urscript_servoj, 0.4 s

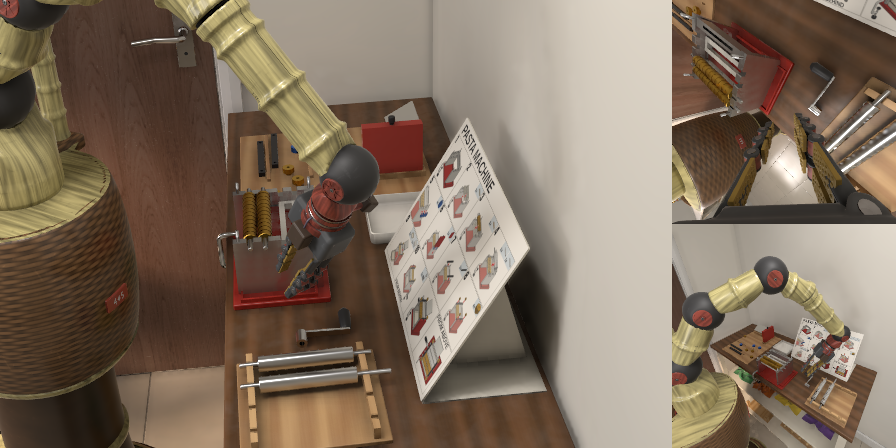R joints 4 35 23 79 11 73 107, 551 15 135, -48 22 -85, 75 -39 -53, 32. Torso joints 275. Base. Camera 1177 -1131 1026, -37 77 -52, 91 40 -5
servoj([0.0729, 0.6121, 0.4072, 1.3815, 0.1965, 1.2733, 1.8605])
rq_move(192)
set_torso([0.275])
set_base([0.000, 0.000, 0.0000])

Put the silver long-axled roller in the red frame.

servoj([0.2299, 0.7011, 0.3861, 1.2855, 0.2679, 1.2313, 1.9824])
